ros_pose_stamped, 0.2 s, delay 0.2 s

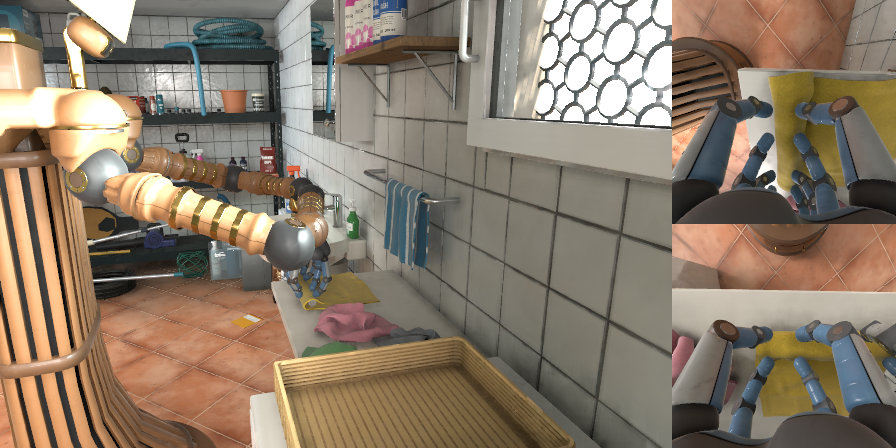R 592 -52 50, -8 1 -100, 73 68 -6, 52, tips 0 -36 179, 36 0 178, 0 36 178, -35 0 178. L 599 95 49, -8 1 -100, 73 68 -6, 52, tips 0 35 178, 36 0 179, 0 -36 179, -35 0 178. Base. Camera 264 -1393 611, 29 92 -25, 95 -31 -1
right_pose: {position: {x: 0.5923, y: -0.0521, z: 0.0497}, orientation: {x: -0.402, y: -0.915, z: 0.013, w: 0.039}}
right_gripper: {position: 0.0518}
right_thumb: {thumb_x: 0.0000, thumb_y: -0.0356, thumb_z: 0.1785}
right_index: {index_x: 0.0357, index_y: 0.0001, index_z: 0.1784}
right_middle: {middle_x: 0.0001, middle_y: 0.0358, middle_z: 0.1783}
right_ring: {ring_x: -0.0350, ring_y: 0.0001, ring_z: 0.1784}
left_pose: {position: {x: 0.5993, y: 0.0946, z: 0.0489}, orientation: {x: -0.402, y: -0.915, z: 0.013, w: 0.040}}
left_gripper: {position: 0.0516}
left_thumb: {thumb_x: 0.0000, thumb_y: 0.0354, thumb_z: 0.1783}
left_index: {index_x: 0.0355, index_y: 0.0001, index_z: 0.1788}
left_middle: {middle_x: -0.0002, middle_y: -0.0358, middle_z: 0.1790}
left_ring: {ring_x: -0.0354, ring_y: -0.0003, ring_z: 0.1784}
base: {forward: 0.0000, left: 0.0000, turn_left: 0.000}

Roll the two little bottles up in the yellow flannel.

right_pose: {position: {x: 0.6039, y: -0.0522, z: 0.0460}, orientation: {x: -0.401, y: -0.912, z: 0.030, w: 0.081}}
right_gripper: {position: 0.0526}
right_thumb: {thumb_x: 0.0000, thumb_y: -0.0357, thumb_z: 0.1785}
right_index: {index_x: 0.0359, index_y: 0.0001, index_z: 0.1783}
right_middle: {middle_x: 0.0002, middle_y: 0.0359, middle_z: 0.1794}
right_ring: {ring_x: -0.0353, ring_y: 0.0001, ring_z: 0.1785}
left_pose: {position: {x: 0.6115, y: 0.0932, z: 0.0451}, orientation: {x: -0.401, y: -0.912, z: 0.031, w: 0.081}}
left_gripper: {position: 0.0519}
left_thumb: {thumb_x: 0.0000, thumb_y: 0.0354, thumb_z: 0.1794}
left_index: {index_x: 0.0357, index_y: 0.0001, index_z: 0.1788}
left_middle: {middle_x: -0.0002, middle_y: -0.0362, middle_z: 0.1791}
left_ring: {ring_x: -0.0364, ring_y: 0.0002, ring_z: 0.1794}
